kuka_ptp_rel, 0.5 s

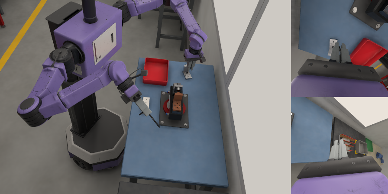R joints 90 75 109 134 -97 -99 -145, 522 -277 1166, 81 -13 -57, 43 -54 73, 4. L joints 114 51 61 97 76 93 -38, 528 261 986, 0 0 -100, -77 -64 0, 9. Torso joints 772. Base. Camera 761 -841 1980, -26 59 -76, 87 48 7

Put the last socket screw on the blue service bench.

R: PTP_REL {A1 0.00, A2 0.05, A3 0.01, A4 0.03, A5 0.00, A6 0.03, A7 -0.02}
R: GRIP(0.4)
L: PTP_REL {A1 -1.46, A2 4.22, A3 -2.21, A4 0.41, A5 -1.34, A6 -3.04, A7 -1.29}
L: GRIP(0.4)
